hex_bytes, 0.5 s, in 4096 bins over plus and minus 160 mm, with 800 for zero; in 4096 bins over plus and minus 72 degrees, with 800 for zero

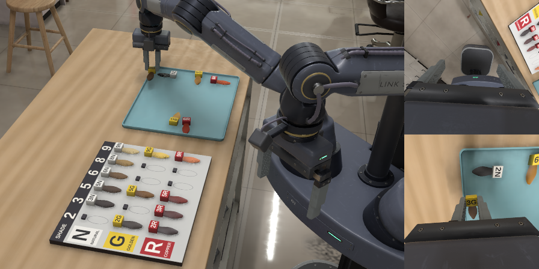R -131 845 1501, 0 100 0, 99 0 -12, 23. L 163 595 656, 0 100 0, -59 0 81, 110. Camera 1748, 2 59 80, 100 -3 0

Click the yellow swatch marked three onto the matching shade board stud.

1748787018077F95E5FFB8027FB801800800800000
